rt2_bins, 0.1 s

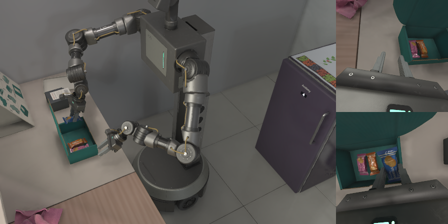R 580 -122 128, 34 -2 -94, 3 -100 4, 34. L 538 154 109, 73 -23 -64, -30 -95 0, 36. Base. Camera 854 1274 1457, -39 -61 -69, -86 51 3

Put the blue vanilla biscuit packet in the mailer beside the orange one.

0 132 133 116 124 138 125 180 128 128 128 128 128 128 172 128 128 128
